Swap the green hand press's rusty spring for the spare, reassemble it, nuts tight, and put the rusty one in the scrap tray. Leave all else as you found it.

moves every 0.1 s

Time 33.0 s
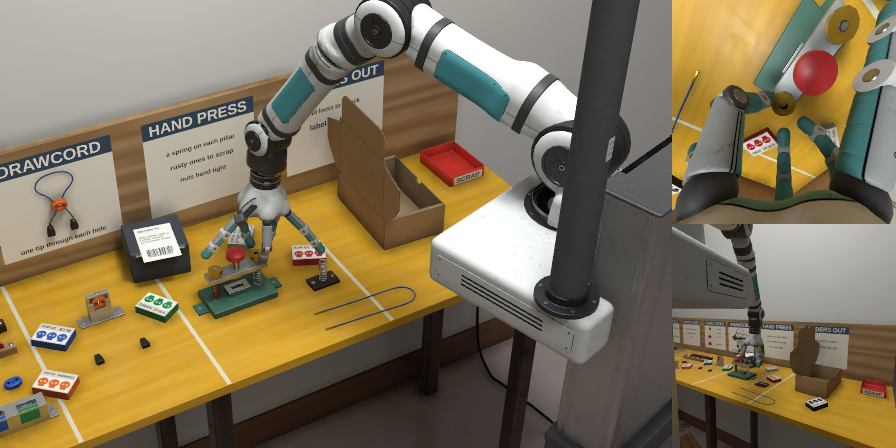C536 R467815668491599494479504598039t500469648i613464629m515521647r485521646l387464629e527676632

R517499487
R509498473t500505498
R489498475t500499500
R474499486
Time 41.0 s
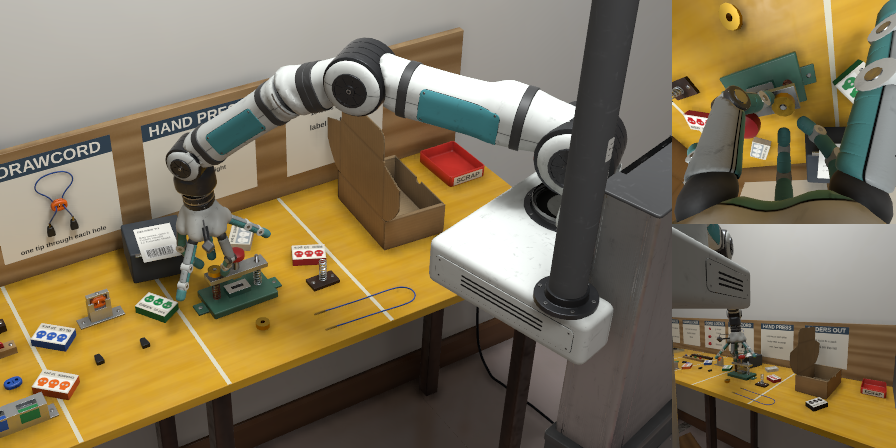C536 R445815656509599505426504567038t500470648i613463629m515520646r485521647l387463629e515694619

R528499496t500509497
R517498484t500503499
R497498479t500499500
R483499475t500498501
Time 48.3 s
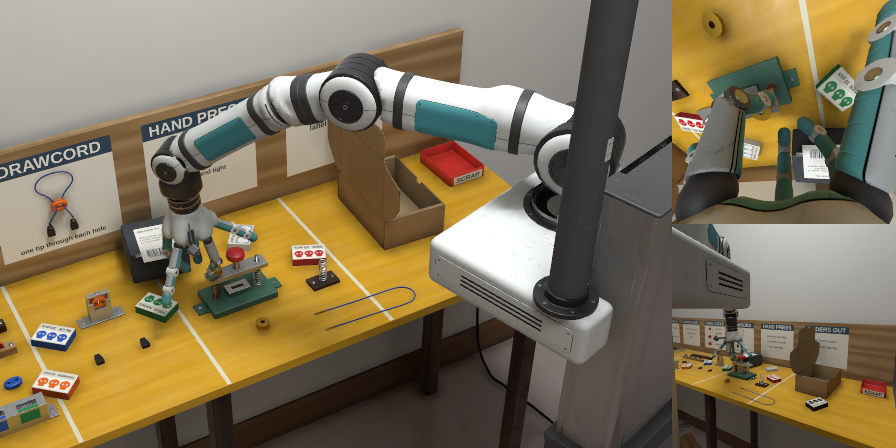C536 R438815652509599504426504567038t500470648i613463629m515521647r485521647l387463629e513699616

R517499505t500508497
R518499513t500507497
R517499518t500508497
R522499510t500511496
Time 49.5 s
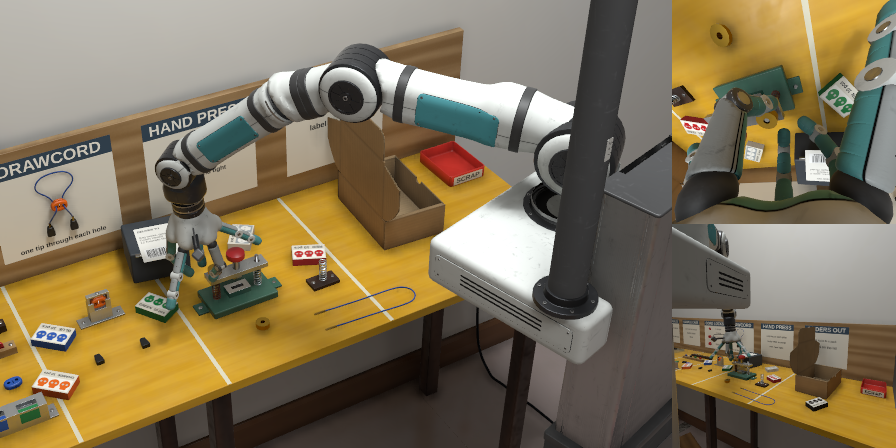C536 R439815651509599505426503567036t500474647i613463629m516520646r484522647l387463629e513696616

R512499511
R517499513
R516500517t500506498
R521499509t500508497
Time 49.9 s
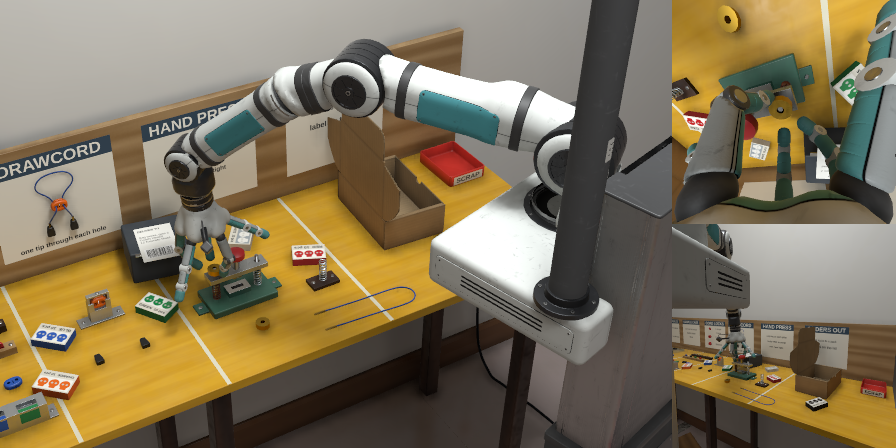C536 R444815656509599505426504567039t500469648i613463629m515520646r485521646l387463629e515694619

R527499495t500509497
R517498484t500502499
R498498479t500499500
R483499475t500498501m502497500
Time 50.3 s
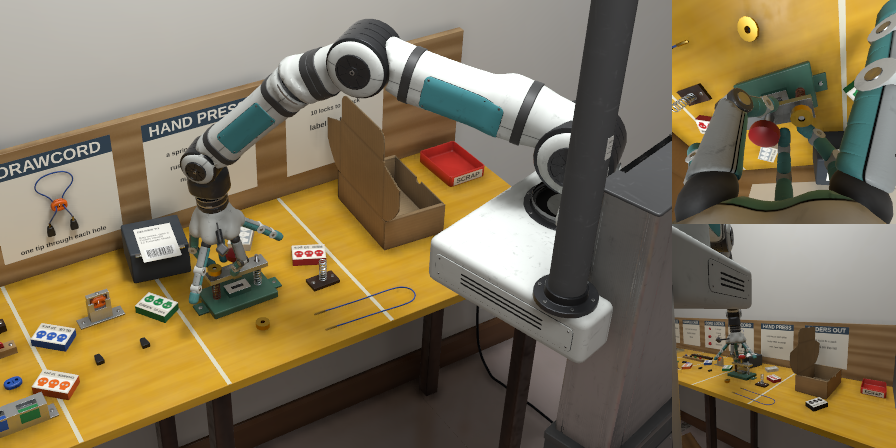C536 R449815652508600505426503567037t500476646i613463629m510528647r485521646l387463629e515686618

R476499477m506492500
R476499499r501500500
R480499520m501498500r506496498
R497499521
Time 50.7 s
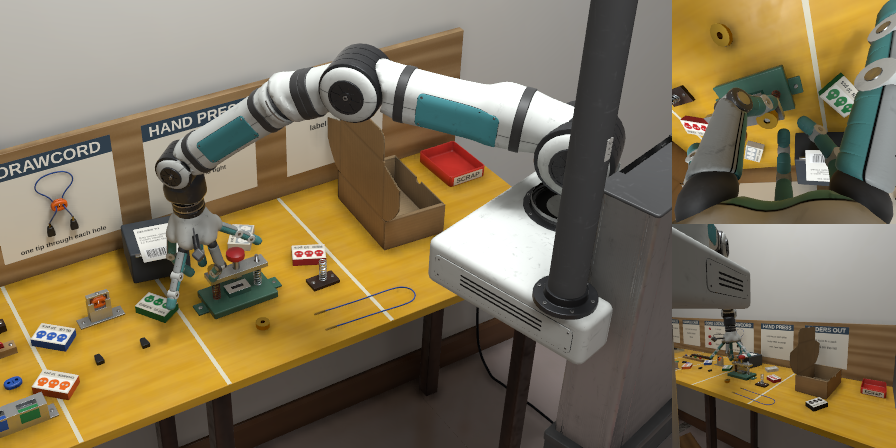C536 R439815651509599505426503567037t500474647i613463629m516520647r484522647l387463629e513696616

R511499511m500501500r501499500
R516499513
R516500517t500506498
R522499509t500509497
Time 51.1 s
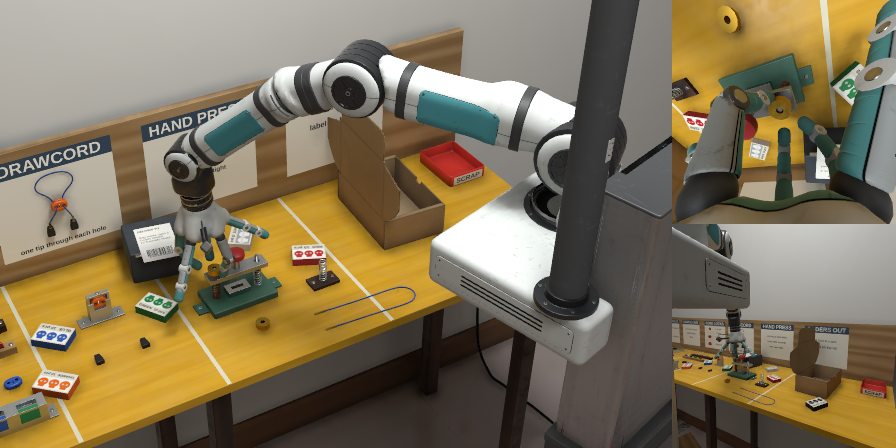C536 R444815655509599505426504567040t500468649i613463629m516521647r485521647l387463629e515694619

R528498495t500509497
R516498484t500502499
R497498479t500499500
R483500476t500498501
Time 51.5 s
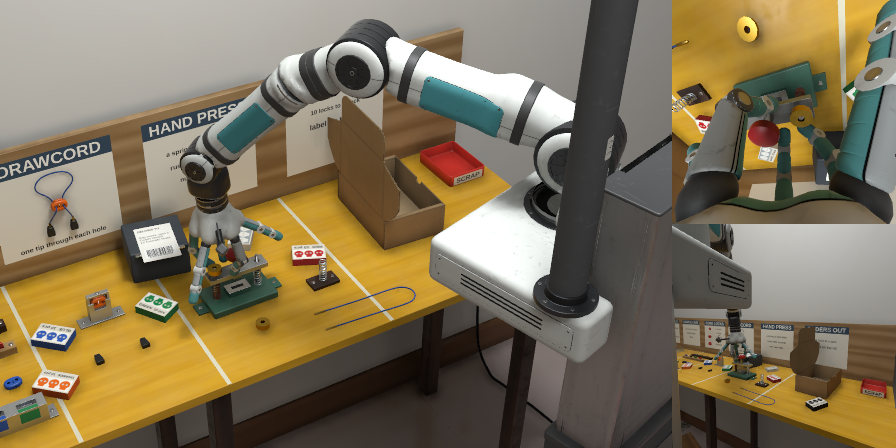C536 R449815652508600505426503567037t500476646i613463629m511528647r485521647l387463629e515686618

R477500477m505492499
R476499499m502493498
R480499520m500498499r506495497
R497499522
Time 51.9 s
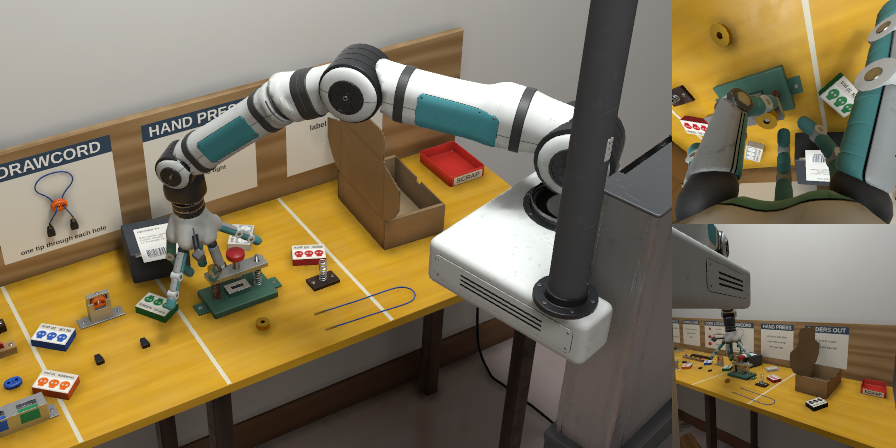C536 R439815651509599505426503567036t500474647i613463629m516520646r484522647l387463629e513696616

R511499511r501499500
R516499513t500504498
R514499516500500501500t500506497
R509499503499501503500t500509497
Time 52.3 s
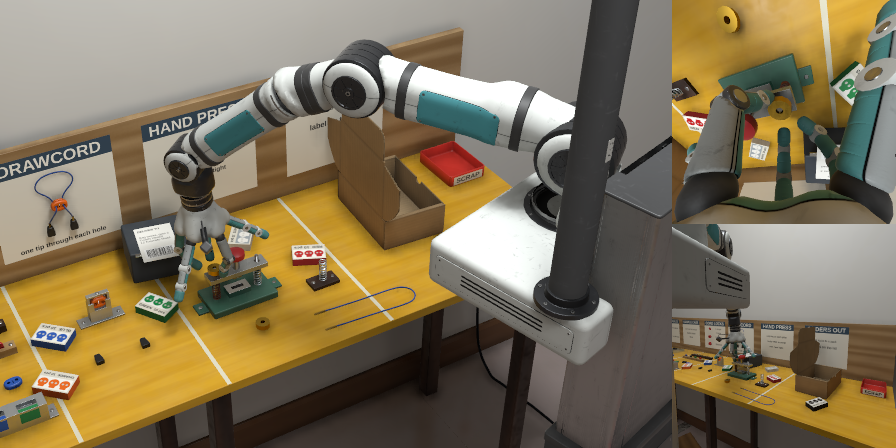C536 R444815655509600504426504567039t500468648i613463629m516520646r485521647l387463629e515694619

R507498487498501505500t500506498m499500501r502498500
R505497485497501506500t500502499m497497500r504495499
R503497493497502506500m495494500
R503499499498501504500m494492500r503495500
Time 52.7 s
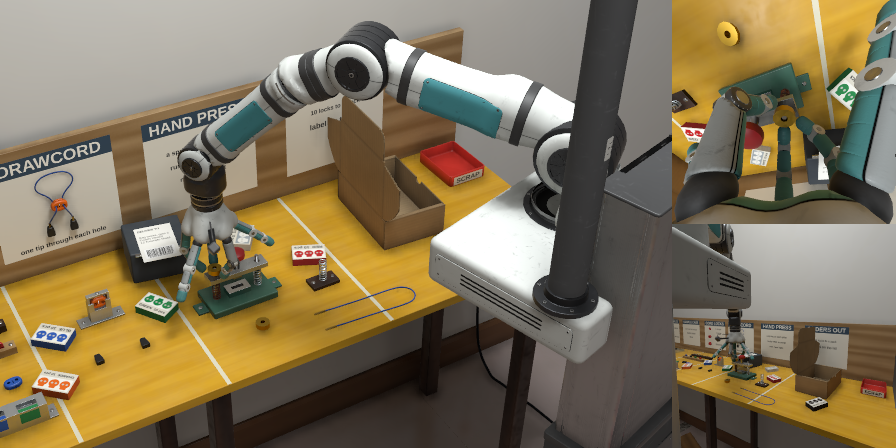C536 R445815651501600500428501569031t500473646i613463629m513518647r488517646l387463629e516686619

R502499501499499502500m497496500r503496500
R502498500500498500500m500500499r503496500
R502498500500497500500t500502500m498498499r501499499l501500501
Rt500506498i497501503m495494497r503496497l504501503
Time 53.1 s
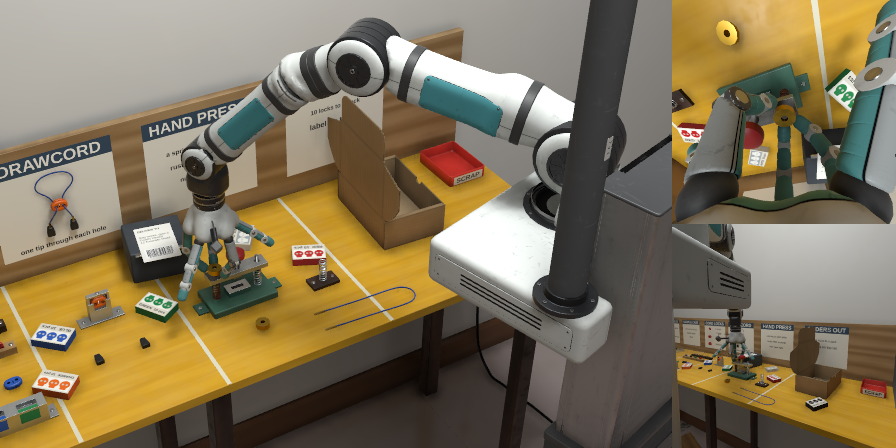C536 R445815652500600500426500567027t500473646i613463629m512516647r489515647l387463629e516685619

R502498500500498500500t500511495i494502505m493490494r506492494l506502505
R502498499500497500500t500513493i494502505m491488492r507490493l506502505
R502497499500497500500i494502505l506502505
R502495499500497500500t500510495i494502505m492488492r507490493l506502505
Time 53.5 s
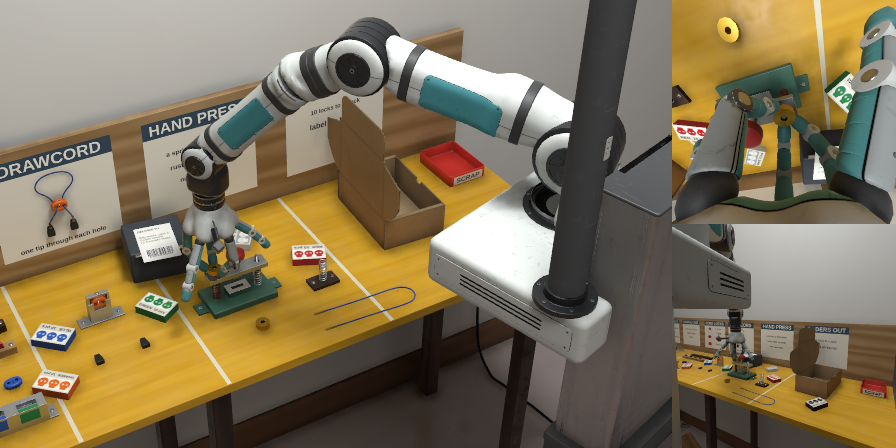C536 R445815652500600500423500564021t500478644i607465634m510515646r490514646l393465634e516685619

R502493499500496500500i494502505r507490494l506502505
R502490499500494500500i494502504l506502504
R502487499500492500500i494502504l506502504
R503485499500491500500m494489494r505492495l507502504
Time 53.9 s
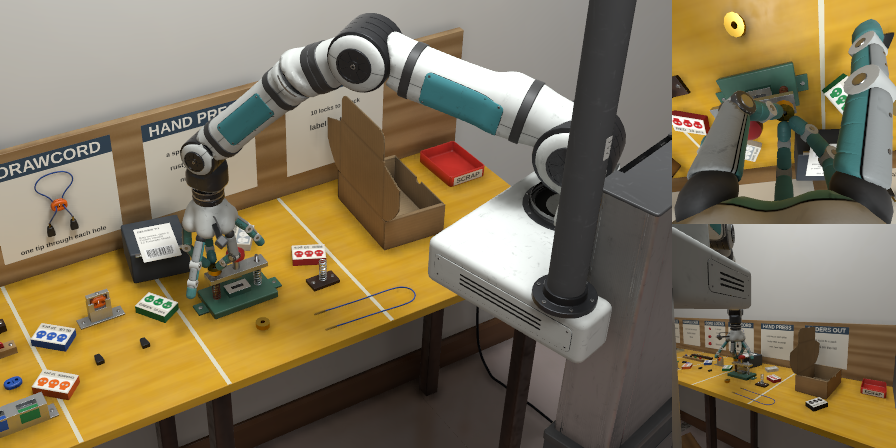C536 R445812652500600500418500557007t500486640i599467640m507510643r494507642l401468640e517683619

R502486500500491500500t500501500i495502503l507502504
R501491501500494500500t500501500m495496498r503499499l506502503
Rt500490507i516495488m503507505r497508506l483494487
Rt500493507m502506505r498508506
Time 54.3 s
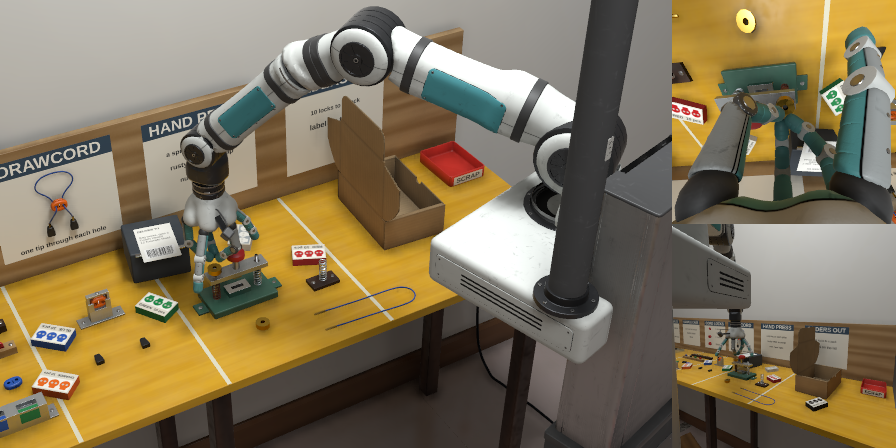C536 R445808652500600500413500550004t500486641i598468641m506506643r493504642l404469642e517681619

Rt500495505
Rm503506501r497507501
R501499499501504498500t500497500m505507500r495508500
R501500499503510496500t500493500m507509500r493509500
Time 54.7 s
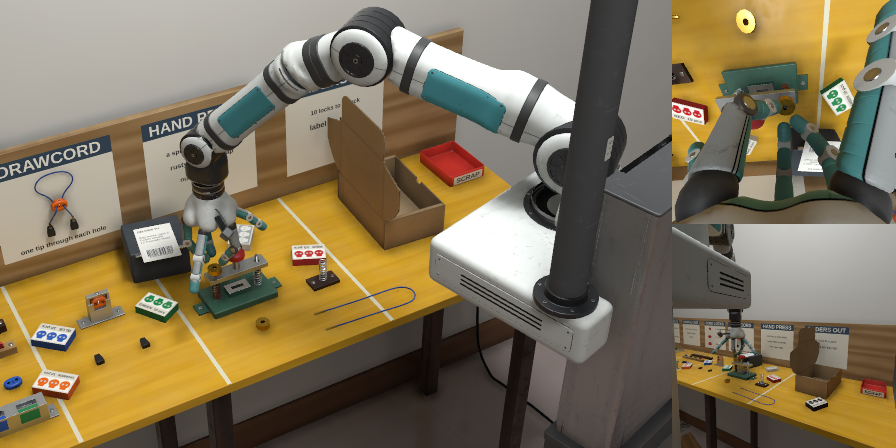C536 R445808652501600500414501552020t500480646i612463630m510514646r490514646l388463629e517681619

R501500498504513495500
R501500498504514495500
R501500499503510496500
hold
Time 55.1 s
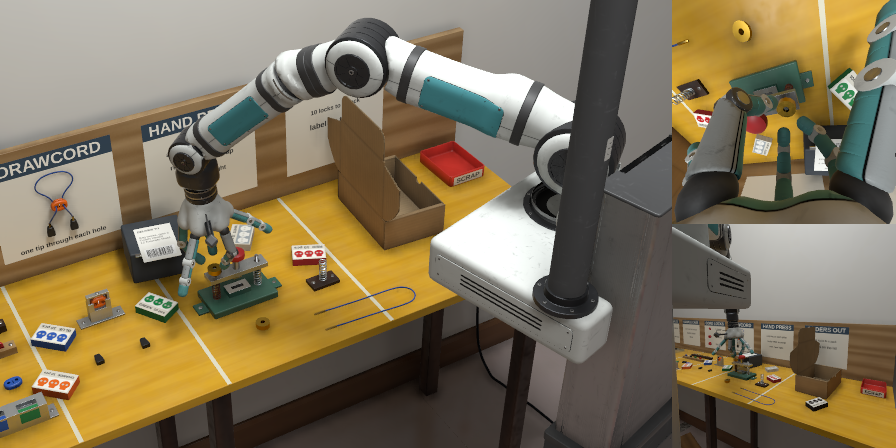C536 R445809651509599505425503567035t500474647i613463629m515520647r485520646l388463629e515685617

R501499500
hold
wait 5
R502500500
R502505500
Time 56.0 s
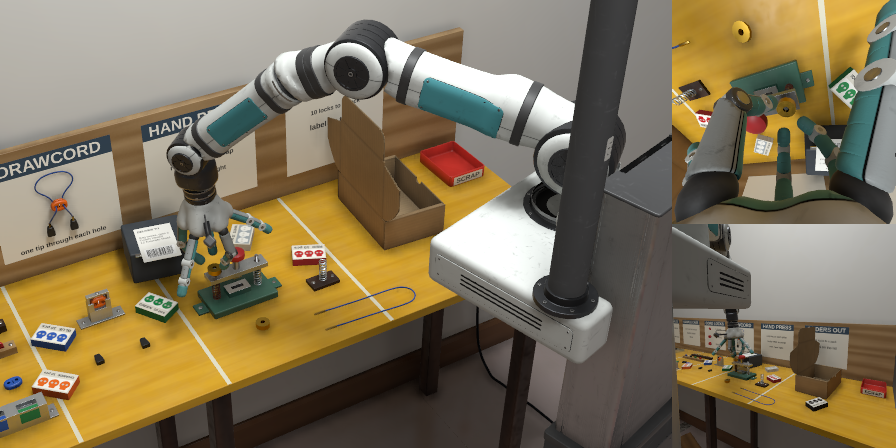C536 R445809651509599505426503567035t500474647i613463629m515521647r485521646l388463629e515685617

R502510500
R501512500
R503510501
R514506506
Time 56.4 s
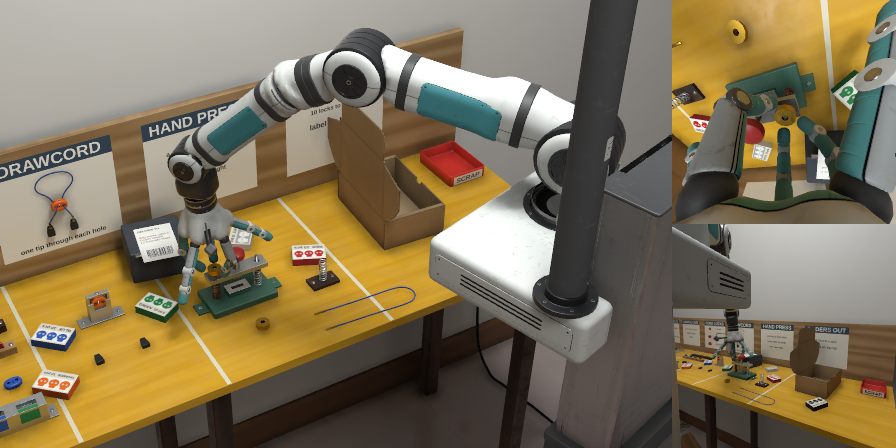C536 R446814651509599505426503567035t500474647i613463629m515521647r485521646l388463629e514689617

R523501509
R513498499
R498499485m496495498
R484500476m497491497
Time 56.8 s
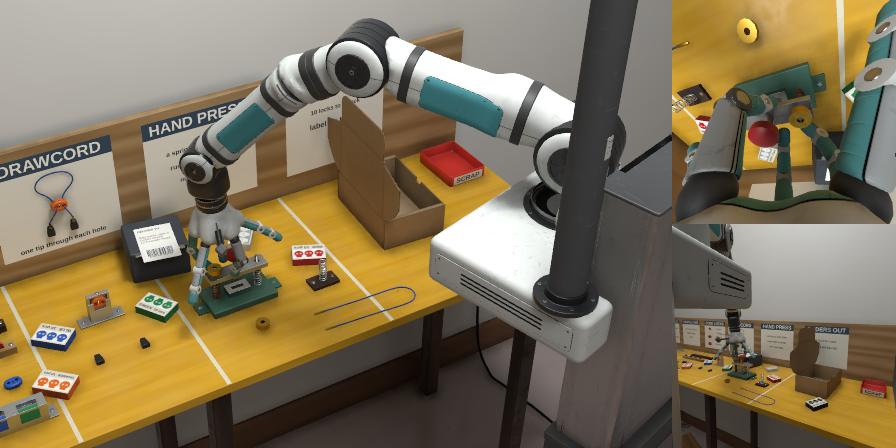C536 R449815651509600505426503567040t500474647i613463629m514530649r485521646l388463629e515686617

R477500477m498490497
R476499499500500500500m499492497
R480500519m501499500r508496498
R496499521r505497499
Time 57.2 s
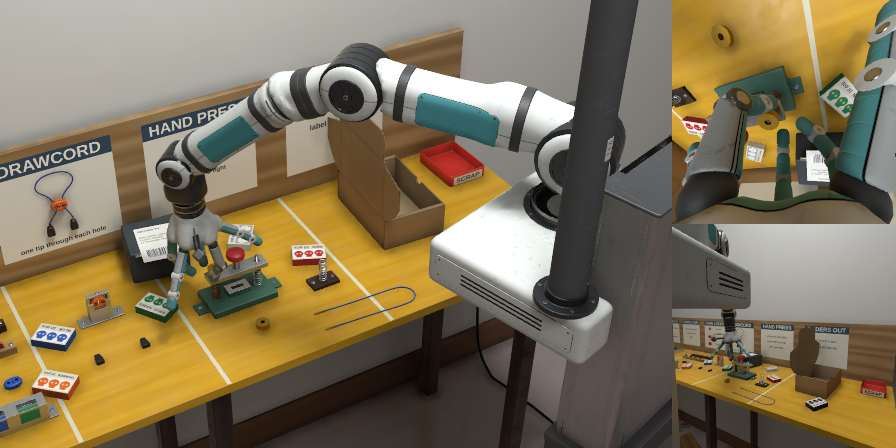C536 R439815650509599505426503567035t500474647i613463629m514519645r483522647l388463629e513696616

R511498510m501502501r502499500
R516498512t500504499
R515499516t500506498
R521499508t500508498
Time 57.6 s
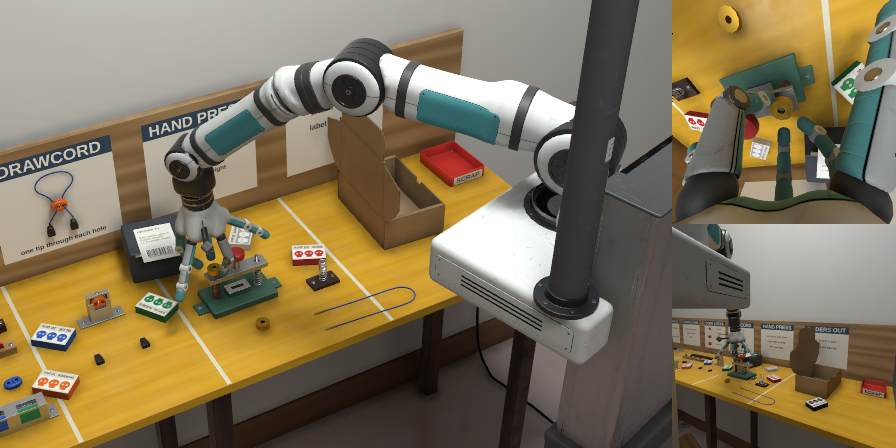C536 R444815656509599505426504567038t500470648i613463629m515521646r485521647l388463629e515693619

R528499494t500507498
R516498484t500501499
R497498479t500499500
R483499475t500498501
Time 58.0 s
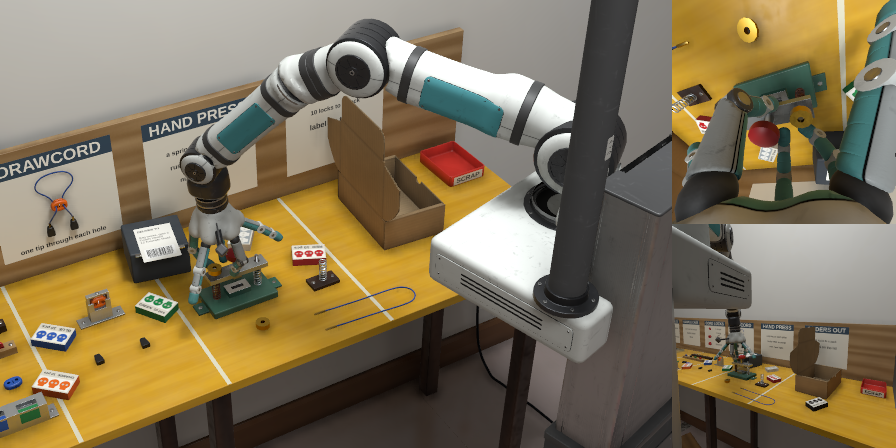C536 R449815651508599505426502567038t500475646i613463629m513529648r485521647l388463629e515686617

R478500477m503491499
R476499500m501494499
R481500520m500498500r507494497
R496499521r503497498
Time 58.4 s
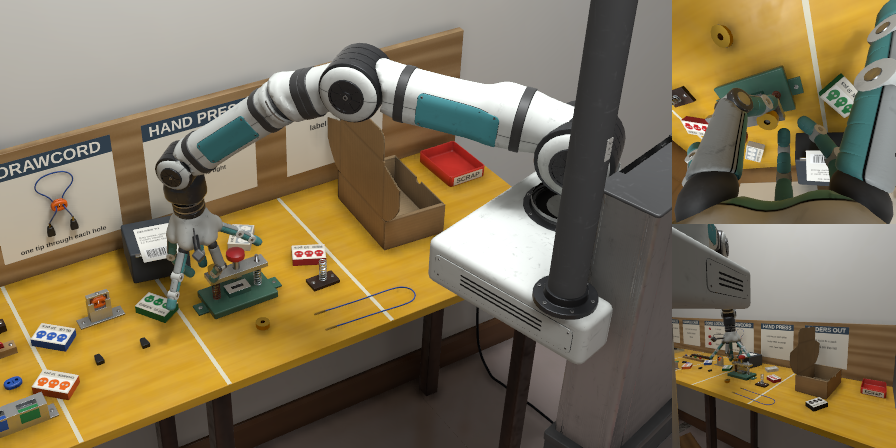C536 R439815650509599505426503567036t500474647i613463629m516520647r484521647l388463629e513696616

R511498510m499501500r501499500
R515498512t500504498
R514499515t500506497
R521499507t500508497
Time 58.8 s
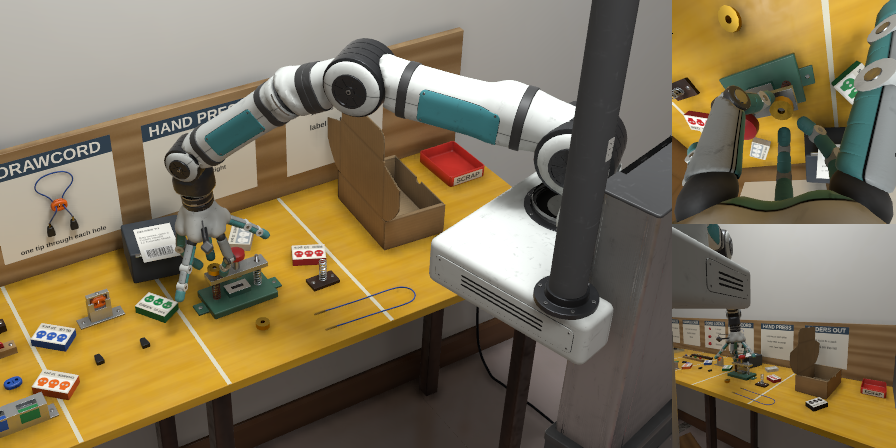C536 R444815655509599505426504567038t500470648i613463629m515521647r485521647l388463629e515693619

R528499495t500508497
R516498485t500502500
R497497479t500498501
R483499475
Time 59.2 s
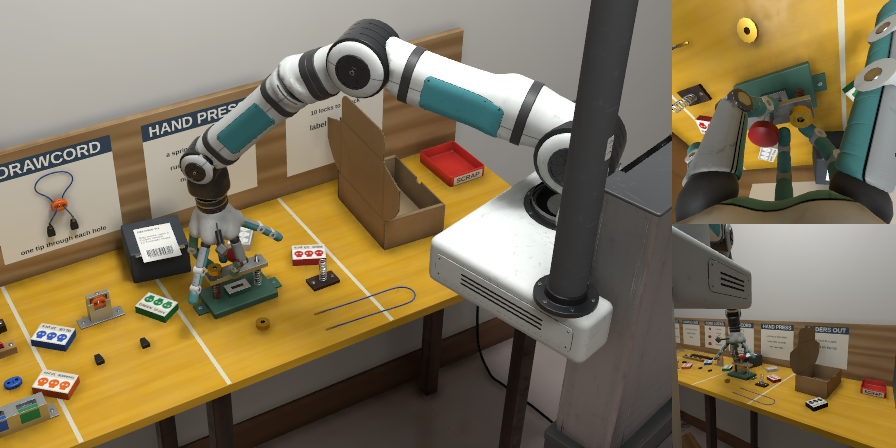C536 R449815651508599505426503567038t500476646i613463629m513529648r485521647l388463629e515686617

R478500477m502491498
R476499500m500494498r503499498
R480500520m500498499r507494496
R496499521
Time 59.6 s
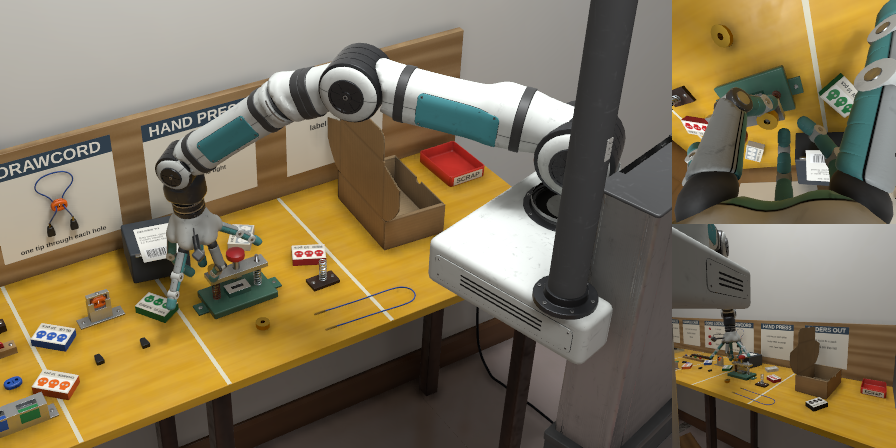C536 R439815650509599505426503567036t500474647i613463629m516520646r485522647l388463629e513696616

R512499510m500501500r500499500
R516499512
R514499516t500506498
R521499508t500508497
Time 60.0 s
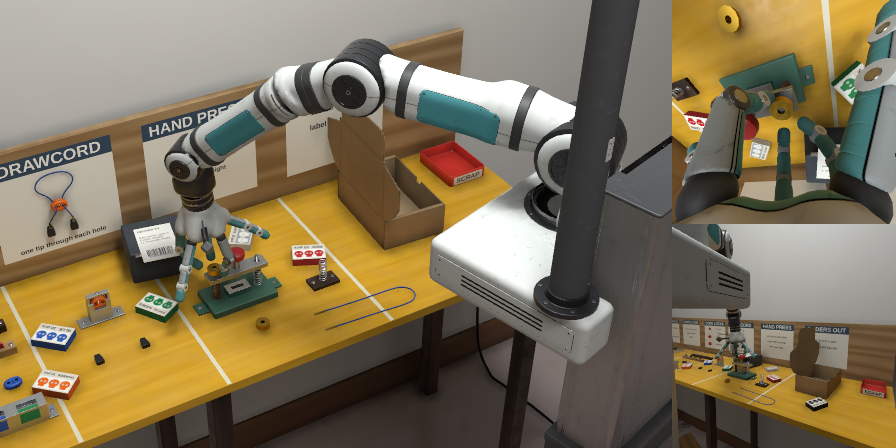C536 R444815656509599505426504567039t500470648i613463629m516521646r485521647l388463629e515694619

R528498494t500507497
R517497484t500502499
R497498479t500499501
R483500475t500498501m502496500
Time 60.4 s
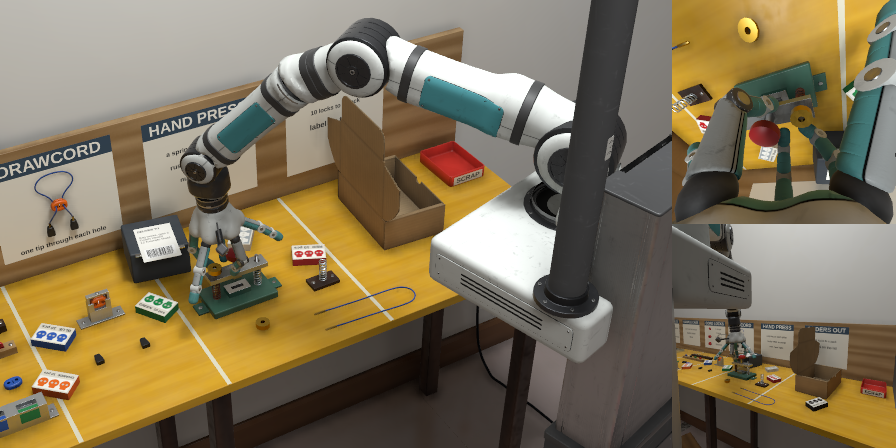C536 R449815651508600505426502567039t500476646i613463629m513529648r485521647l388463629e515686617

R477500477m500492499
R476499500m500494499
R481500520m500498499r508495497
R496499522r503497499
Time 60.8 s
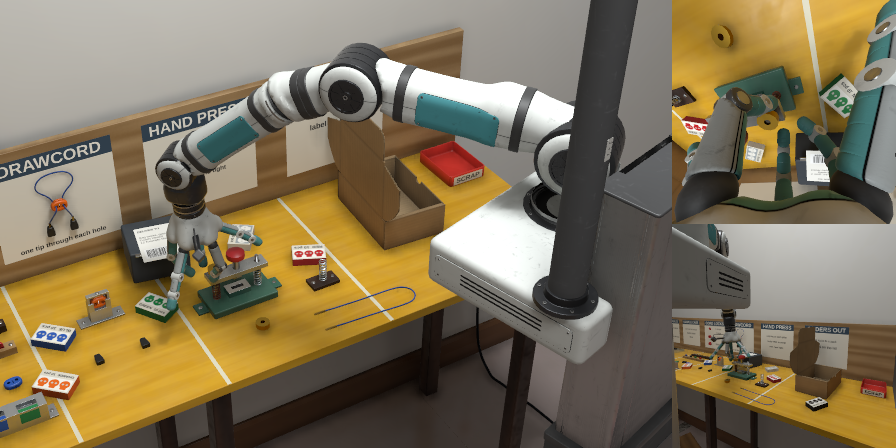C536 R439815650509599505426503567036t500474646i613463629m515521647r484522647l388463629e513696616

R511499511r501499500
R516498512t500504499m500501500
R513498515t500507498
R508498502499501503500t500508498
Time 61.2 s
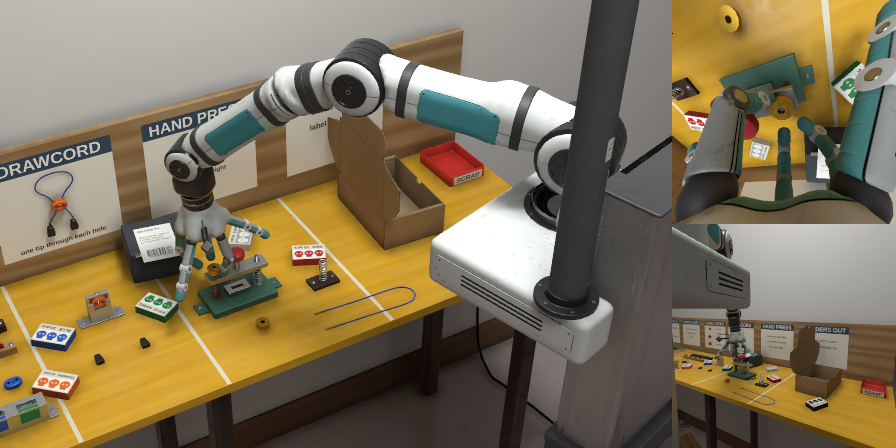C536 R444815655509599505426504567039t500469648i613463629m515521646r485521647l388463629e515693619

R507499485498502506500t500505498m500499501r501498500
R505497485497502506500t500501499m498496501r503495500
R504497494497502506500m495493500r505493500
R503498500498500504500r504495499
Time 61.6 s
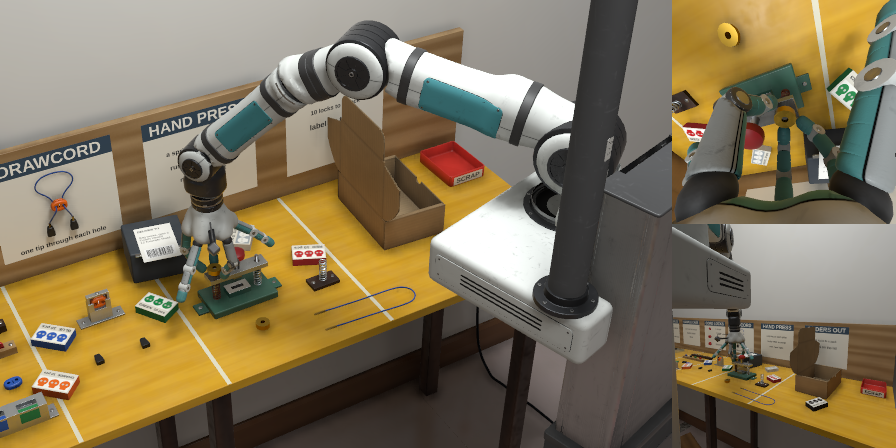C536 R445815651501600501428500569031t500473646i613463629m514518647r487517647l388463629e516686619

Rm496495499r504495499
R502499500500498500500t500502500m499498499r502498499
R502499499500497500500t500507498i498501502m496495497r504495497l502501502
Rt500512495i495502505m493491494r506492494l504502504
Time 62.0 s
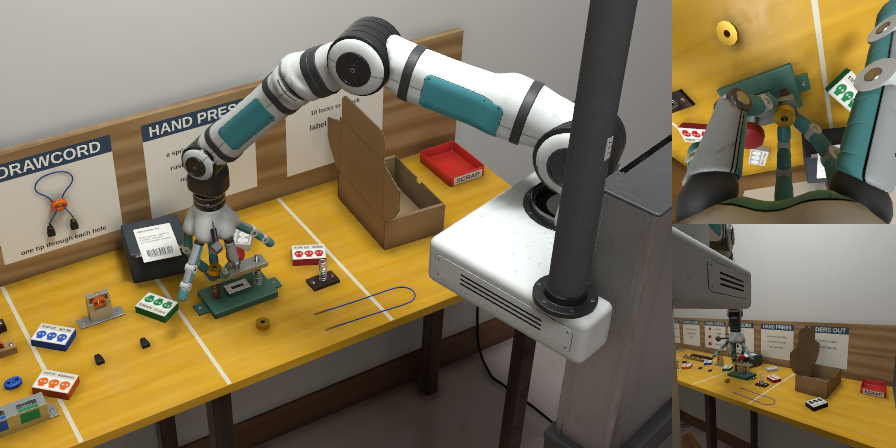C536 R445815651500600501426499567025t500475646i612463629m512516647r489514647l388463629e516685619

R502498499500498500500t500513493i494502505m492489492r508489492l506502505
R502498499500498500500i494502505l506502505
R502497499500497500500t500510495i494502505m492488493r508489493l506502505
R502496499499496500500i494502505l506502505
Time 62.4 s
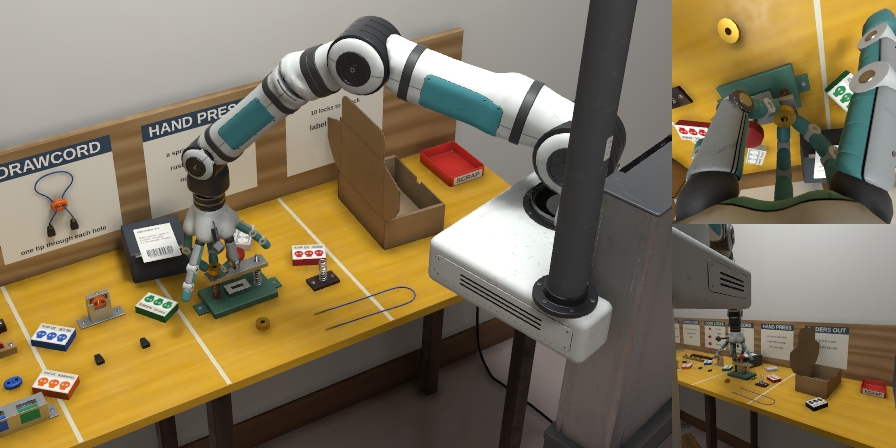C536 R445814651499600501424499565020t500480644i606466635m510515646r490513646l395466635e516685619

R502494499499496500500i494502505l506502504
R502491499500494500500r509490493l506502504
R502489499500492500500l506502504
R502487499500491500500l507502504
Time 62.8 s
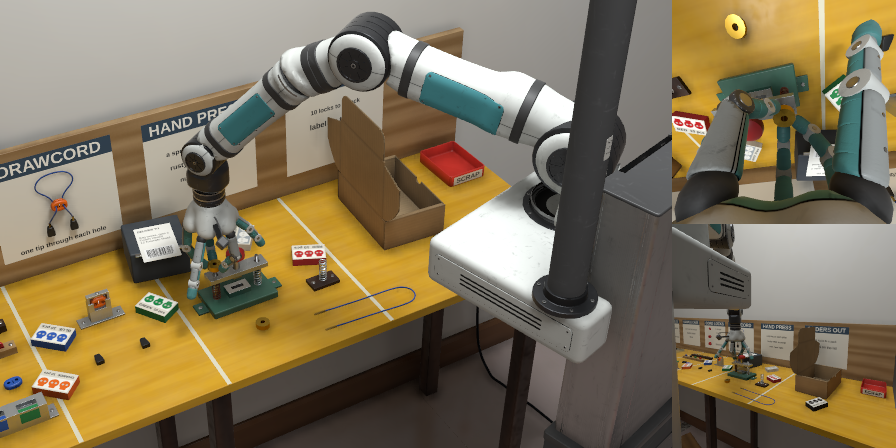C536 R445812651500600500418500557020t500479645i600468640m510514646r490512645l402468640e517682619

R502486500500491500500r508491494l507502504
R501490501500494500500
Rl505502502
hold
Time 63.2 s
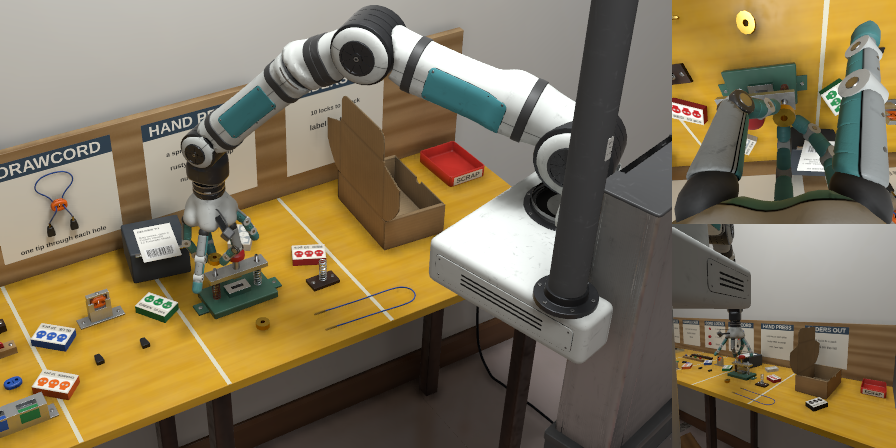C536 R445808651500600500413500550020t500479645i600468640m511514646r490512646l408470644e517680619

hold
R505500491
R509502481
R512505471
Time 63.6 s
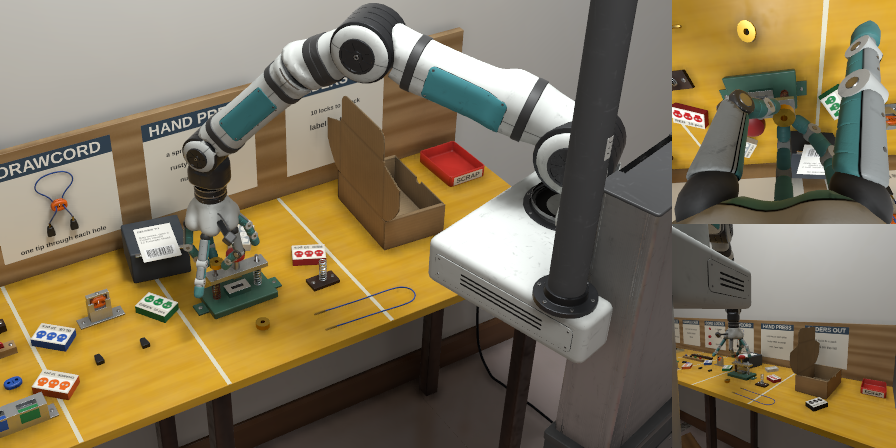C536 R447809647500600500413500550020t500479645i600468640m511514646r490512646l411471645e517678617

R515510464
R517518461
R515524464
R512530473
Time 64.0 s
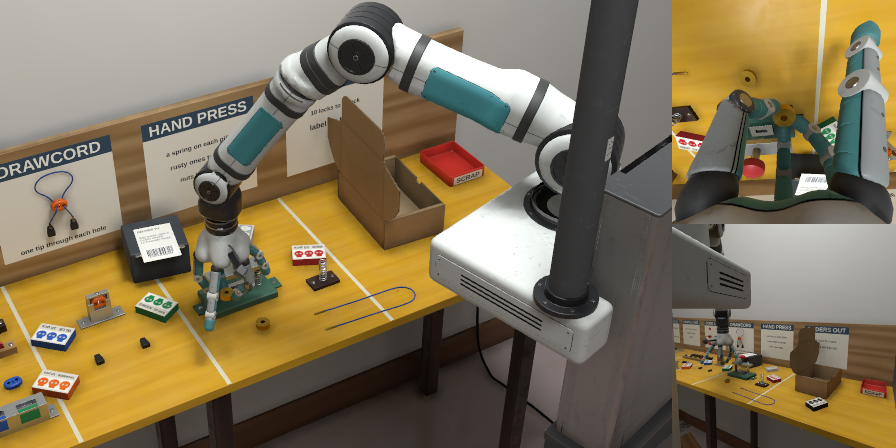C536 R453817632500600500414499550020t500479645i600468640m511514646r490512646l411471645e516676610

R508532483
R505531491
R502526497500500500500
R502518499
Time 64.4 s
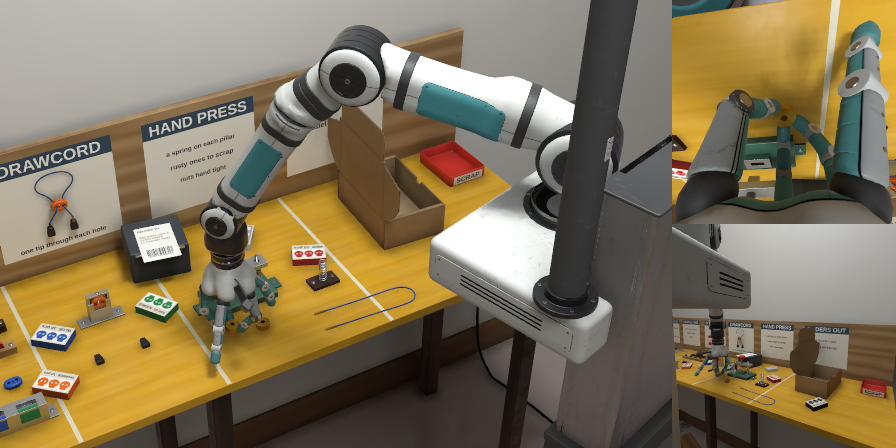C536 R455830627500600500414500550020t500479645i600468640m511514646r490512646l411471645e512685609

R502512500t500508496m494492495r506494496
R501506500t500503499m498497499r502498499
R501502500t500499500m500501500r500501500
hold
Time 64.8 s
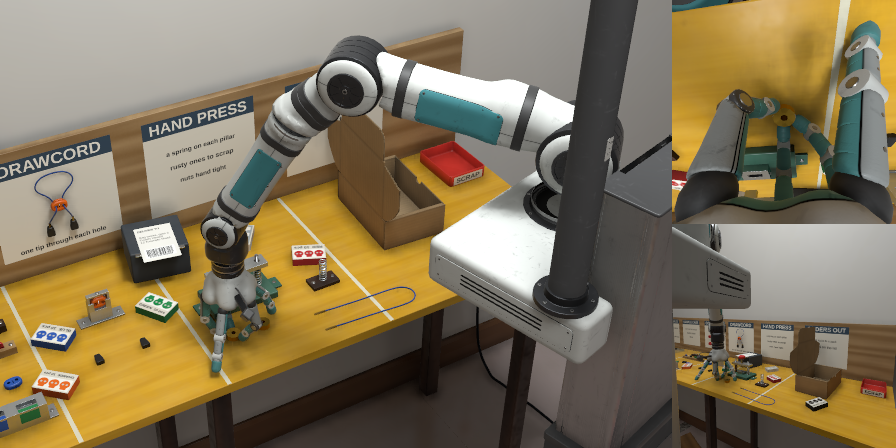C536 R455834627500600500414500550022t500478645i600468640m511515647r490513646l411471645e512688609

Rt500499499m500501499r500501499
Rm501500499r499501499
Rt500497500i501500499m502502500r498503500l498499499
Rt500493500i505498496m505506500r495506500l491497496
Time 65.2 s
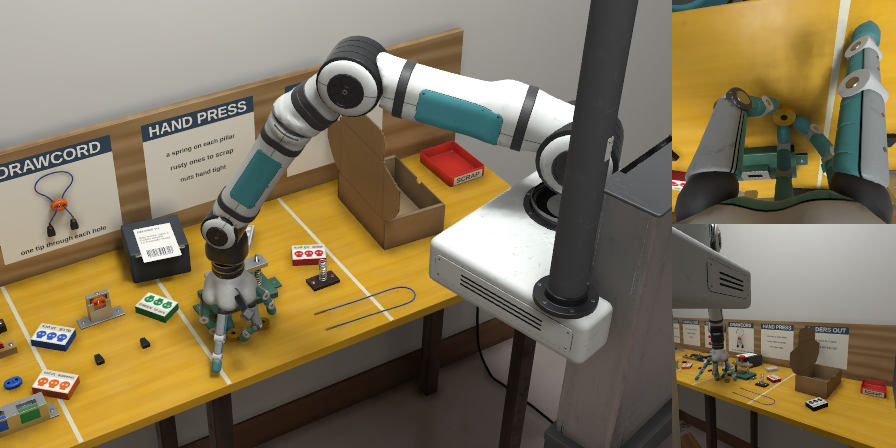C536 R455834627500600500414500550025t500476645i599468640m512516646r489515645l411471645e512688609

Rt500494501i507498495r495507501l487496493
R501497500t500497501i509497493m502504500l487496492
R501489501500501500500t500496502i508497493m503505501r496506501l487496491
R500479501500502500500t500493501m504506501r495507501l489496492
